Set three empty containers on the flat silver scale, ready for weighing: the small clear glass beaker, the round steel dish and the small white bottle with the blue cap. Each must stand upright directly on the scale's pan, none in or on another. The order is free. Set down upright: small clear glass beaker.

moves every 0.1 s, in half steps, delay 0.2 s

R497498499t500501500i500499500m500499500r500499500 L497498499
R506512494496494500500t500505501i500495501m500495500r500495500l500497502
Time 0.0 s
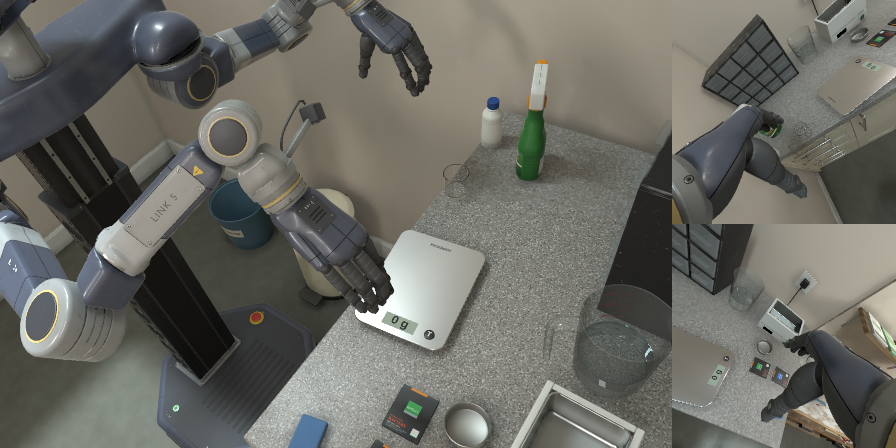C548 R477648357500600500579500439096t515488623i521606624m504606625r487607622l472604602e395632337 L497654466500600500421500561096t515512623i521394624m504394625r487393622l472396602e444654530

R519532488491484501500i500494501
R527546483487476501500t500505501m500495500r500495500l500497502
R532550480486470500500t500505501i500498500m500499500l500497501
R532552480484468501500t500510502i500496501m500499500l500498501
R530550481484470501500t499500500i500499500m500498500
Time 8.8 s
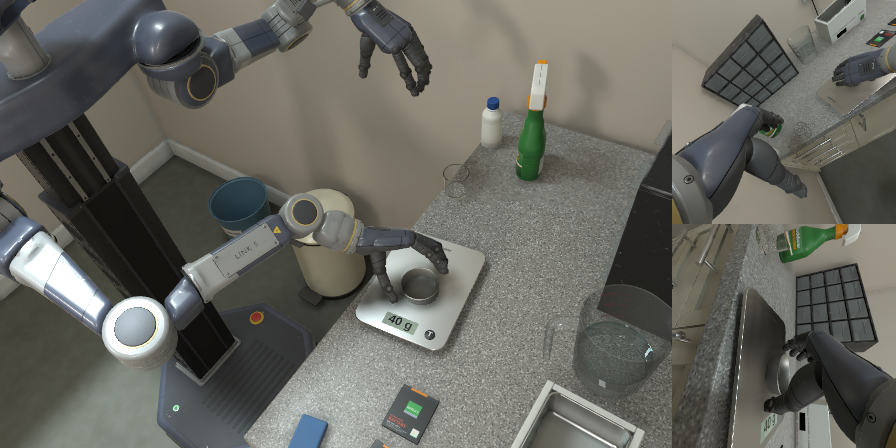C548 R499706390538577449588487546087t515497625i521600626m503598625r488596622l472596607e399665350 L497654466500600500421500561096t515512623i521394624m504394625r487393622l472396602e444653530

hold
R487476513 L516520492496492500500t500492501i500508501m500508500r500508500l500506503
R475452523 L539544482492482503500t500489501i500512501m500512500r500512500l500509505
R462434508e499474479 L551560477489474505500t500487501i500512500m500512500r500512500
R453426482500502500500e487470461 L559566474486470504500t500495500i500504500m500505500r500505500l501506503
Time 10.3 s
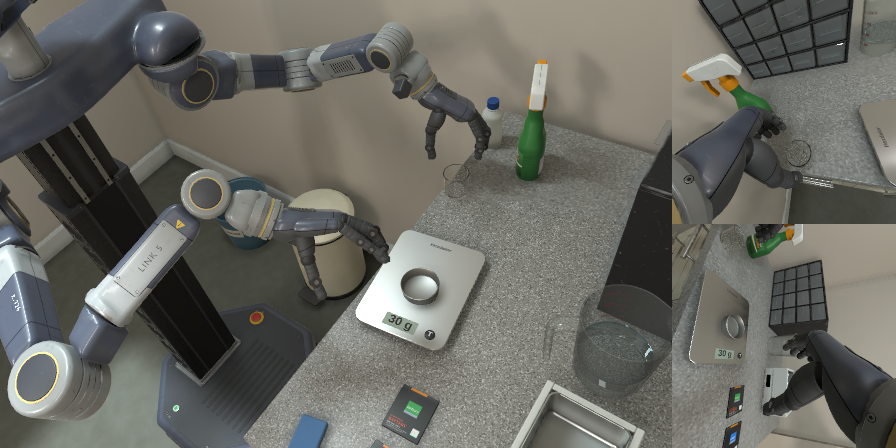C548 R474667370538577449588486545090t515495625i521599626m503599625r488599622l473596607e383650327 L525690452496597475401499513072t515496624i521409625m504409625r488408622l473408608e448675517

hold
hold
hold
hold
L496496500
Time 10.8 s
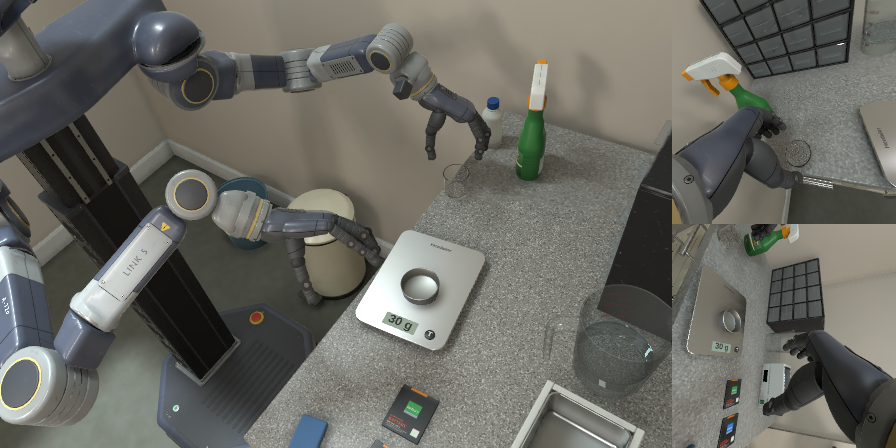C548 R472664367538577449588487545090t515495625i521599626m503599625r488599622l473596607e381649325 L525691452496597475401500513072t515497624i521409625m504409625r488408622l473408608e448675517

L494494499
hold
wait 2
L497518495
L496540490
L496550486
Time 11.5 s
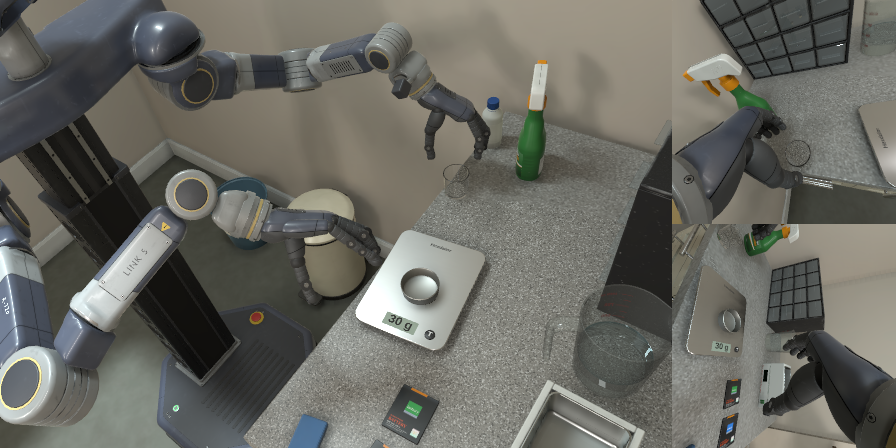C548 R472664367538577449588487545090t515495625i521599626m503599625r488599622l473596607e381649325 L524690452496597475401500513072t515497624i521409625m504409625r488408622l473408608e448675517

L496550486t500496500i500504500m500504500r500504500l500504501
L497540488t500495500i500510500m500510500r500510500l500505501
L497526492i500505500m500505500r500505500l499505500
L496512498t500496500i500505500m500505500r500505500
Lt500496500i500503500m500503500r500503500
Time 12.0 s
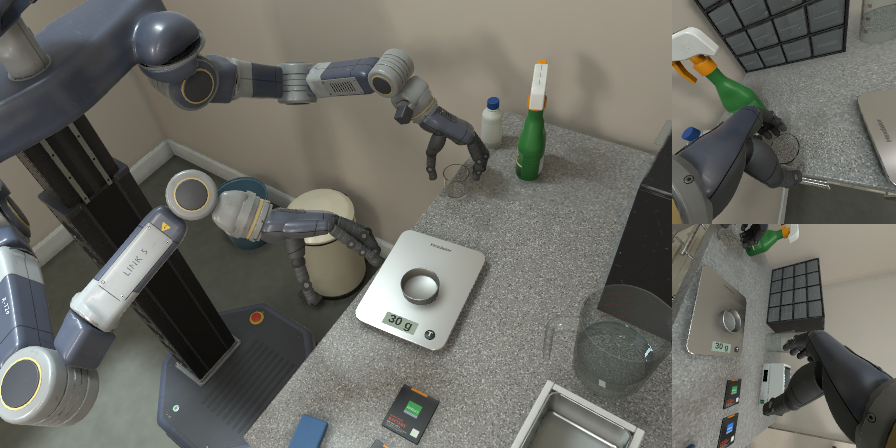C548 R472664367538577449588487545090t515495625i521599626m503599625r488599622l473596607e381649325 L524702448496597475401500513065t515494624i521414625m504414625r488413622l473414610e444682514

L497498499t500496500l500501500
Lt500497500i500502500r500506500l500507500
Lt500493500i500504500m500503500r500506500
Lt500496500i500505500m500505500r500505500
Lt500496500i500505500m500505500r500505500l500505500
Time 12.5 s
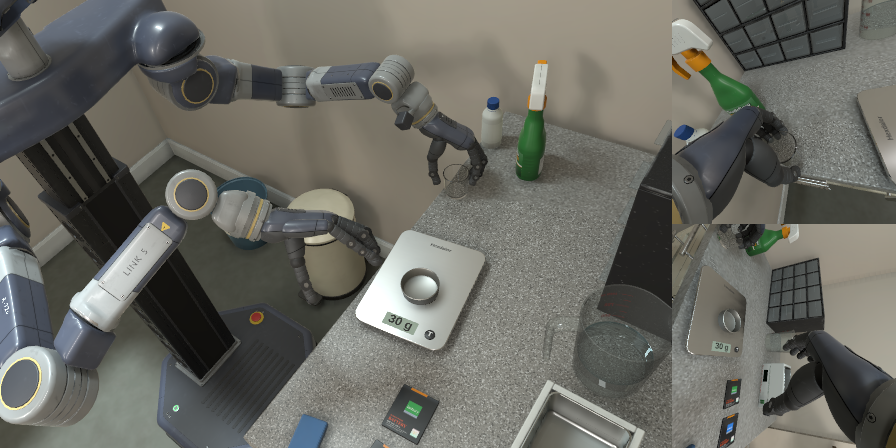C548 R472664367538577449588487545090t515495625i521599626m503599625r488599622l473596607e381649325 L524704448496597475401500513054t515488624i521419625m504419625r488420622l472418609e444683513

Lt500496500i500505500m500505500r500505500l500506500
Lt500501500i500505500m500500499r500505500l500506500
Lt500497500i500501500m500501500r500502500l500502500
Lt500491499i500502500m500502500
Lt501486498i500504499m500503499
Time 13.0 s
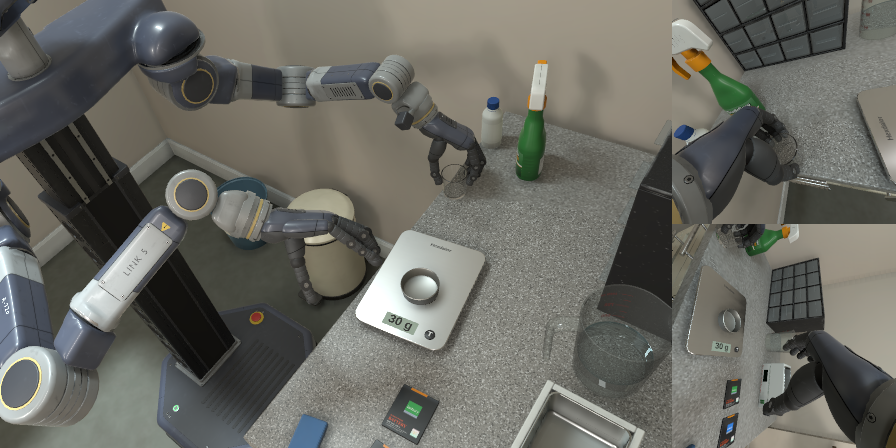C548 R472664367538577449588487545090t515495625i521599626m503599625r488599622l473596607e381649325 L524704448496597475401500513045t515485625i521426626m504423625r488429622l472428609e444683513

Lt501488498i500505499
L497494499t500488498i500508499m500506499r500502500l500502500e502492503
L497476499m500507499e510484505
L497456499e518478505
L497448499e520474506
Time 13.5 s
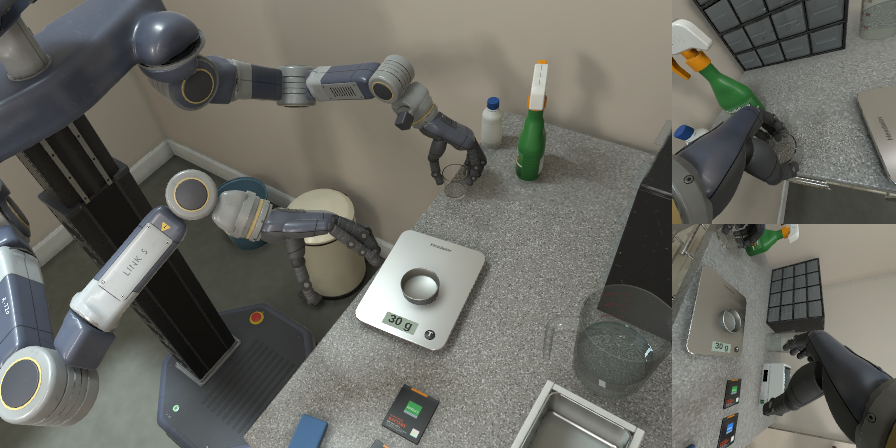C548 R472664367538577449588487545090t515495625i521599626m503599625r488599622l473596607e381649325 L524704448496597475401500513043t515482624i521425626m504423625r488430622l472428609e444682514

L497448499
L497468499
L497488499
hold
hold
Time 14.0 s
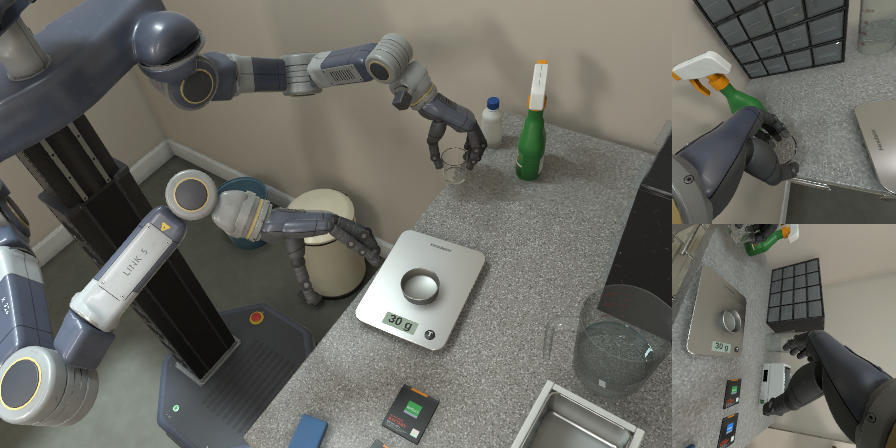C548 R472664367538577449588487545090t515495625i521599626m503599625r488599622l473596607e381649325 L524693448496597475401500513043t515483624i521426626m504424625r488431622l472430609e448676515

hold
hold
hold
L498500501
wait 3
L482496476
L468494449
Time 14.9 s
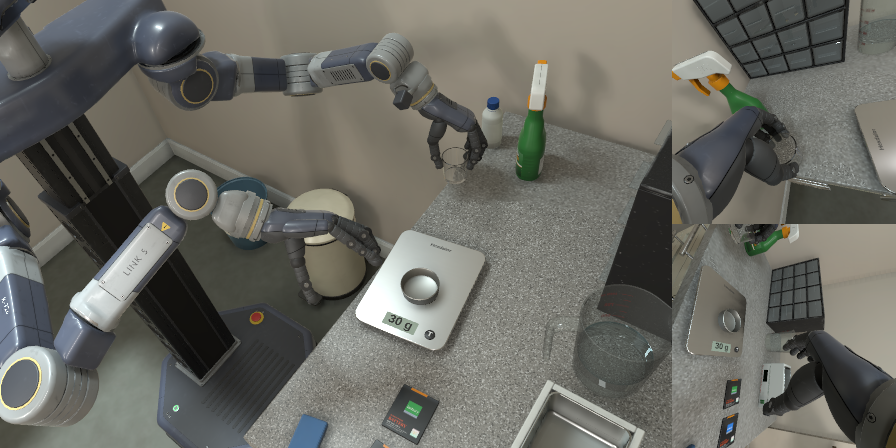C548 R472664367538577449588487545090t515495625i521599626m503599625r488599622l473596607e381649325 L524693448496597475401500513043t515483624i521426626m504424625r488431622l472430609e448676515

L456494431e519502478
L448494419e523500473
L448494415e530500465
L448496415t501488499e532500458
L448498415e534500452
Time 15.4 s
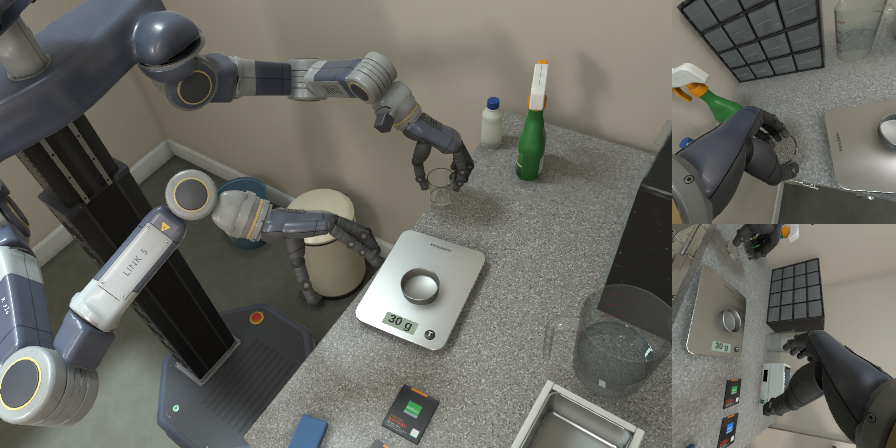C548 R472664367538577449588487545090t515495625i521599626m503599625r488599622l473596607e381649325 L514692432497597475401500513043t515483624i521426626m504424625r488431622l472430609e452677510

L448504415e532500449
L452516424e524506452
L460528438e514512458
L477532465e500516478
L491528489e492514495
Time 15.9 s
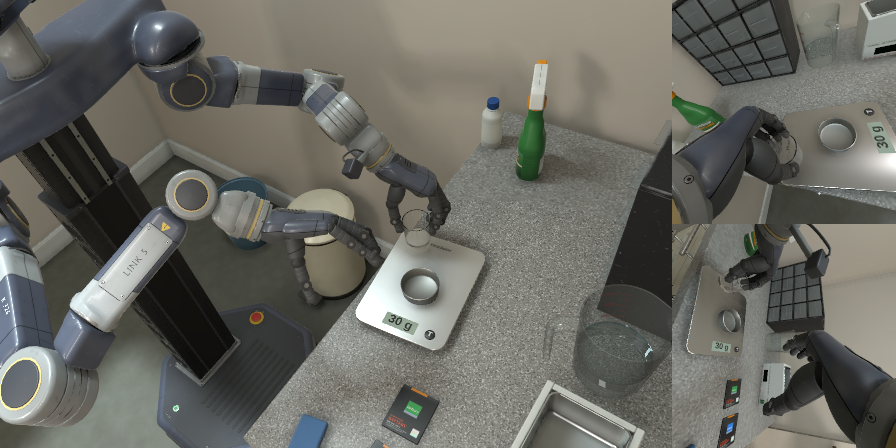C548 R472664367538577449588487545090t515495625i521599626m503599625r488599622l473596607e381649325 L501695410496597475401500513043t515483625i521426626m504424625r488431622l472430609e459678498

L496516500
hold
L498500501
hold
Lt501490498i499505499m501504499
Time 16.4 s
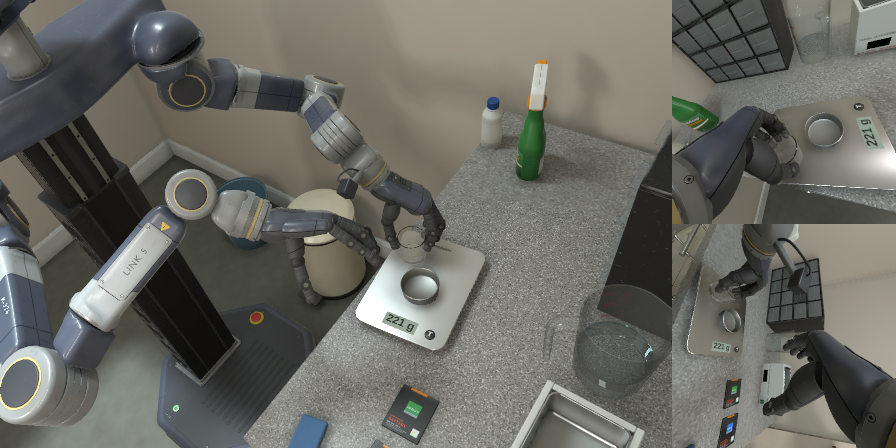C548 R472664367538577449588487545090t515495625i521599626m503599625r488599622l473596607e381649325 L499700407497597475401500513043t516483625i521426626m504424625r488431622l472430609e459680495

Lt500497500i500502500m500501500
L498498501500498500500t500501500i500499500m500499500r500499500l500499500
Lt500502500i500498500m500498500r500497500l500497500
L497500499t500503500i500496500m500496500r500496500l500496500
Lt500504500i500496500m500495500r500495500l500495500
